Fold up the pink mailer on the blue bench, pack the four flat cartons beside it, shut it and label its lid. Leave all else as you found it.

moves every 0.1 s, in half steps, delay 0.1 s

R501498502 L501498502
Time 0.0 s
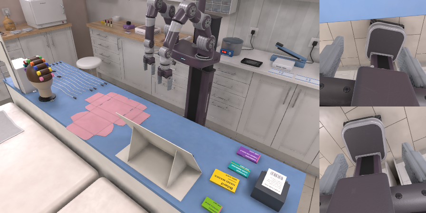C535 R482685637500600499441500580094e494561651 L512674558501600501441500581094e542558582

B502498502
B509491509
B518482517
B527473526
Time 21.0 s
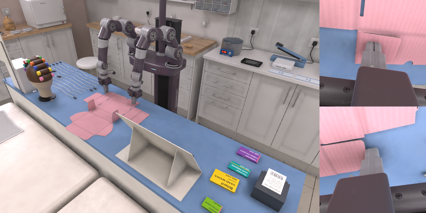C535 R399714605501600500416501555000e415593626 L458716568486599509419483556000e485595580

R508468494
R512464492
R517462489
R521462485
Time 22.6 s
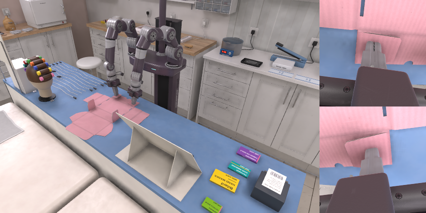C535 R422713590514599490418517554000e426593621 L458716568486599509419483556000e485595581

R496504501500500500500 L502504503499500498500
R470466501505502507500 L522470504495498493500
R438430499507498514500 L547432509491498487500
R417426482508490519500 L572424524486506483500
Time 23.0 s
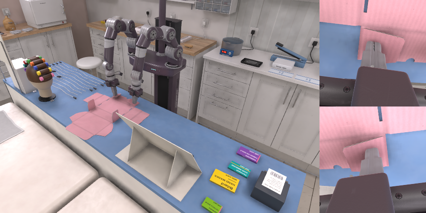C535 R415708590510599493417513554000e425589623 L462709568491599506417489555000e488587583

R413450465506478520500 L582448538486520480500
R434476450497460514500 L556476546491542487500
R468492447489444505500 L521494544495558493500
R492500445486434500500 L499504544499568496500
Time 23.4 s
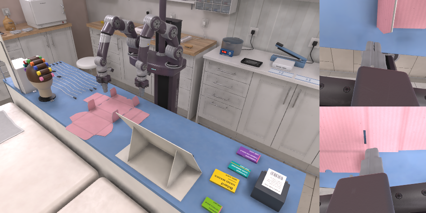C535 R402701581504600493405506530000e422589622 L473702577499600500435500576000e490579591

R501502448483432500500 L491506543501568497500
R508504444482432498500 L486508543499568498500
R513506440481434496500 L481508540500566500500
R524510433482432495500 L476512536500568500500
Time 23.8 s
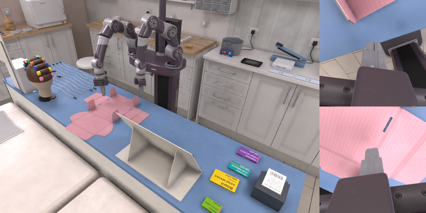C535 R403702571509599486401507487000e421592620 L470704584500600499473501596000e487579594

R535514423482432495500 L470514535502568499500
R543518417481432496500 L467516533502568499500
R549520416481434496500 L463516530500566500500
R549520416481434496500 L461518532501566502500
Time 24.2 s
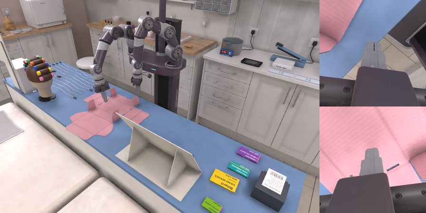C535 R411706553522596481423505436000e422605611 L463708591501600499528500596000e480583600

R546518422483438497500 L462516529501562502500
R529512451489460498500 L476510519500540500500
R514504481
hold
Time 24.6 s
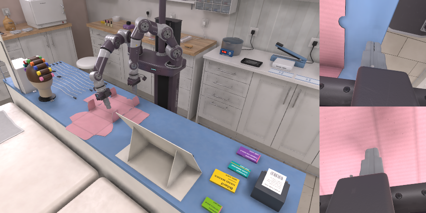C535 R417709542529594482445501416000e423615605 L457710595501600499555500584000e476586603

R501496502497500499500
hold
hold
R499508496500500500540 L498510497501500502540
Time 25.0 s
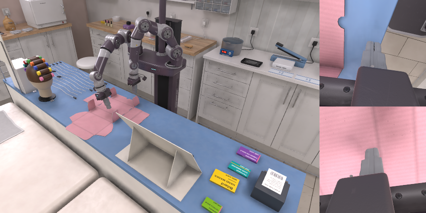C535 R418709542529594481445500416000e423615606 L458710595501600499555500584000e476586603

R500516493501502502540 L497518492501502502540
R501518494501502502540 L497522492501500502540
R502516499500500500538 L499522496501500502523
R501514502 L500518500
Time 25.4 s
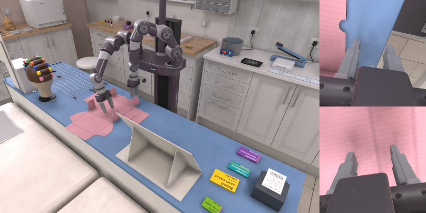C535 R417712541529594481445500417071e423618604 L457714594500600501555500584056e474588601

R499512503 L500514500
R501512502 L500512500
R501510502 L499510498
R504514502 L497506495
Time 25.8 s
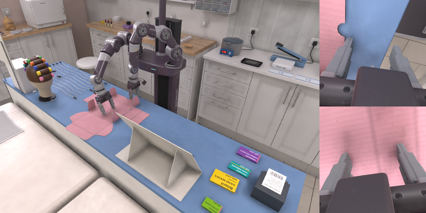C535 R417714541529594481445500416078e423621604 L457717594500600501555500583064e473592600

R502518503 L493504490
R503522505 L491504487500500500500
R505524507 L491502484
R506526508 L491496484
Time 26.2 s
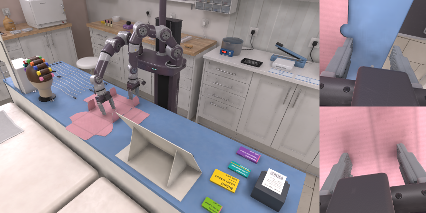C535 R417714541528594480445499416078e423622604 L456717593500600500555500583064e472593599

L490488482
L490478485
R501502497500500500500 L500504500500500500500
hold
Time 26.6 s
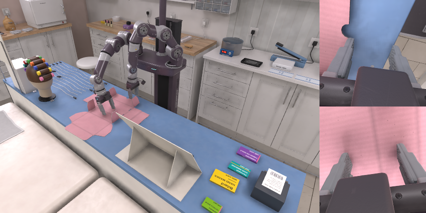C535 R417714541528594480445499417078e423621604 L455715591501600501555498583061e473591598

L501508502
hold
hold
R504504502
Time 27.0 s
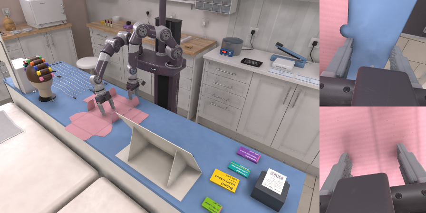C535 R417714540528594480445499417078e423621604 L456717592501600501555499583064e472592598

R504506502
R502510503
R502512503
hold
hold
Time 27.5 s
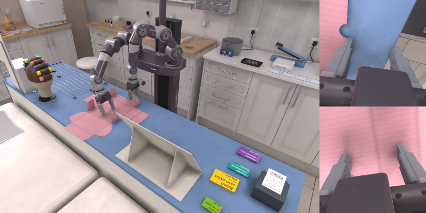C535 R417714540528594480445499417078e422621604 L456717592501600501555499583064e472592598

R504514502 L503500501498500501500
R504518502
R502520503 L501500497
R503520505 L498502494
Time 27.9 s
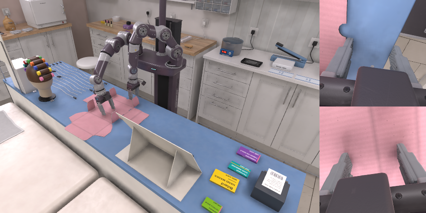C535 R417714540528594480445499417078e422621604 L456717592500600500555500583063e472592598

L495502489
R505520507 L493500486498500501500
L492494488
L492486488
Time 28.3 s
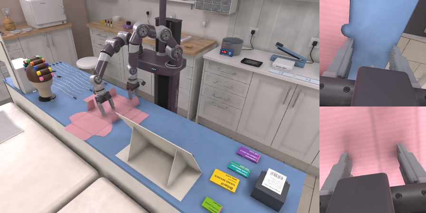C535 R417714540528594480444499417078e422622604 L456717591501600500555499583061e472593597

R506522508 L491476487
L488470486
L486466483
L484464480
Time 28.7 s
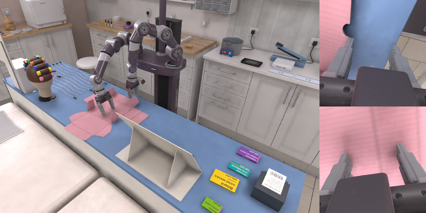C535 R417714540528594479444499417078e422621604 L455712589501600501555499583060e475589598

L481462476
L479462473
R501500497500500500500 L502508503500500500500
hold
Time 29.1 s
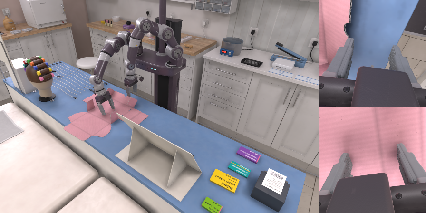C535 R417714540528594480444499417078e422621604 L453706586501600501555499583061e477585598

hold
hold
hold
R502502503 L489498476498502501500
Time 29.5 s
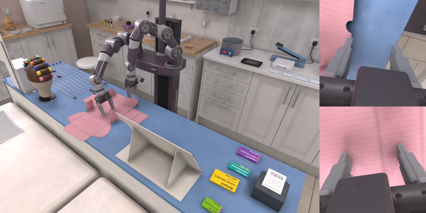C535 R416714540528594480444499417079e422621604 L454709588501600501555498583064e476587598

R501504502 L473500450498504504500
R501508502 L465506439
R501510502 L466510446498500501500
R501512502 L476516465
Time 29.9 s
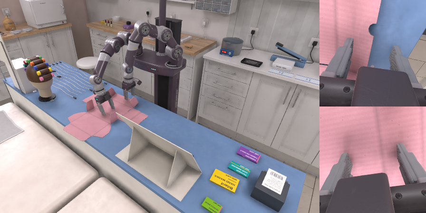C535 R416714540528594480444499417078e422621604 L449710579500600501557500582064e476589593

R501514502 L488522482
L494522492
L497518495
L495510493
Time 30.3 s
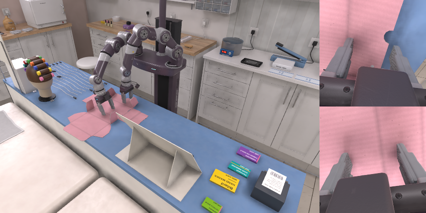C535 R416714540529594480444499417078e422622604 L446715575500600500557500583064e473595590

L494504492
R502514503 L493500490
R503514505 L493498490
L496494491
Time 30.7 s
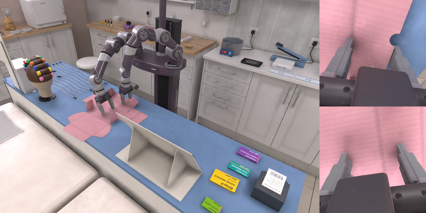C535 R416714540529594480444499417078e422622604 L445715573500600500556500583065e472596589

L495488493
L494486492
L494484492
L493482490
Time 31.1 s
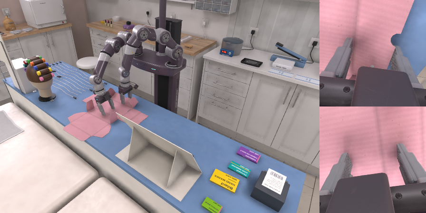C535 R416714540528594480444499417078e422622604 L444714572501600501556499583065e473595589

L492480488
L490480485
L486478480
L484482477
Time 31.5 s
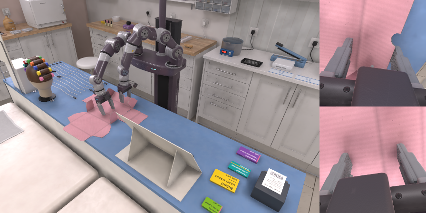C535 R416714540528594480444499417078e422622604 L443710571501600501557499582066e474593589

L483486475
R503514505 L480492475
L481498476497500502507
L488502482
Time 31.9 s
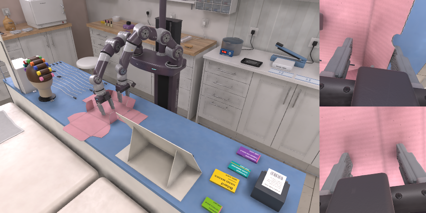C535 R416714540528594480444499417077e422622604 L441707567501600501557498582066e474593588

L493502490
hold
hold
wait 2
L500502500498500501490
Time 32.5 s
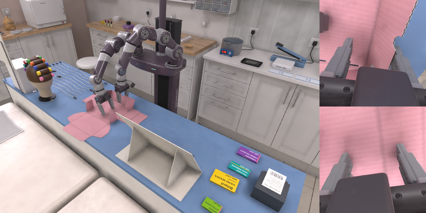C535 R416714540528594480444499417077e422622604 L440707566501600500557499582065e474594587

L502502503
L501502504498500501460
L499500503498500501460
L499504498498498501471
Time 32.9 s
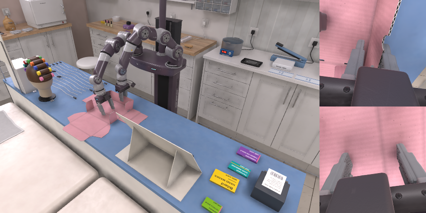C535 R416714540528594480444499417077e422622604 L440707567500600500557500582017e474593588

R501508504
R482478502503502508500
R458444502504502517500 L501510502
R435422508503502525500
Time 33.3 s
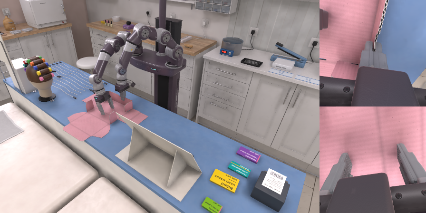C535 R412709540523595481444497417079e422618605 L440706566500600499557501582003e475592588

R424426520504502531500
R414438527505502533500
R408452529505504535500
R409480531501504533500
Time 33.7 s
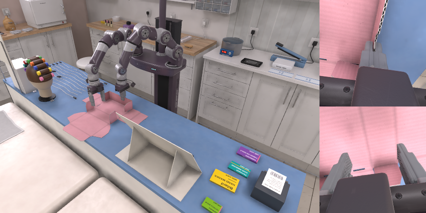C535 R396697545501599483444487418079e421607609 L440706566499600499557501582003e475592588

R419502527498502528500
R448508519
hold
hold
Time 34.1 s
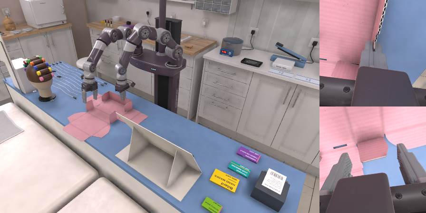C535 R384698549489598482445480419079e418606611 L440706566500600499557501582003e475592588

hold
hold
hold
R496522498499502503500
R492544496499504503500
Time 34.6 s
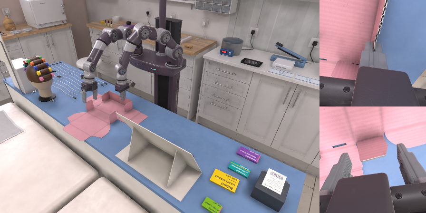C535 R384698549489598483445479419079e419606611 L440706566500600499557501582003e475592588

R493556497
R496552501
R504532509
R511512517
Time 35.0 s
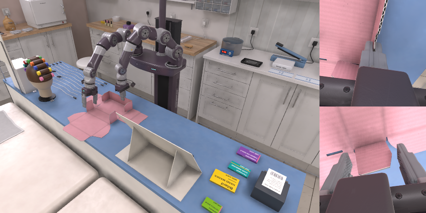C535 R383709548488598483444479420079e417614609 L440706566500600499557501582003e475592588

R515492519502500499500 L502510503
R515484521505500497497
R517478525510500493500
R520474530515500490500
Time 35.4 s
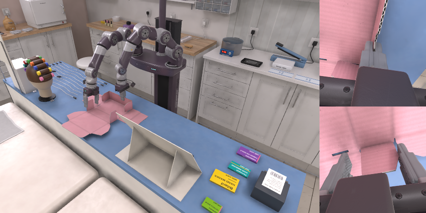C535 R385707551488598484444480420078e418609610 L440706566500600499558501582003e475592588

R523470530518500488500
R525474534520500486500 L500510500500496500500
R529478538518500488500
R534484547517500489500
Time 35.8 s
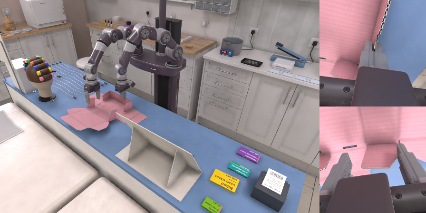C535 R388701555494600492443490418079e419606611 L440706566500600500558500581004e475592588

R540496555515500490500
R543506560515502490500
R540518558
R534528550
